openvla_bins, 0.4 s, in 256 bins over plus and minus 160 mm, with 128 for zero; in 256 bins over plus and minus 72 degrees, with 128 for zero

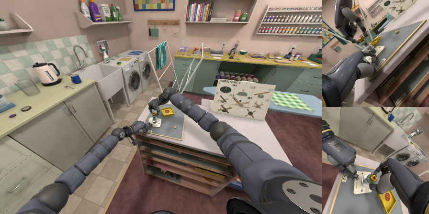R -46 45 752, 1 77 64, -81 -37 46, 17, tips 15 24 125, 16 69 125, 6 43 68, -10 42 59, -22 41 54. L -113 173 769, 25 51 83, -56 77 -31, 0, tips 33 -78 95, 29 -110 121, 6 -40 64, -9 -37 59, -22 -37 54. Base. Head -17 40. Camera 629, 0 -77 -64

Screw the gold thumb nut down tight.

128 128 127 128 87 96 50 128 128 128 127 129 129 128 127 130 128 128 129 127 128 129 128 128 128 128 128 128 0 128 128 128 128 128 128 128 128 128 128 128 128 128 128 128 128 128 128 128 128
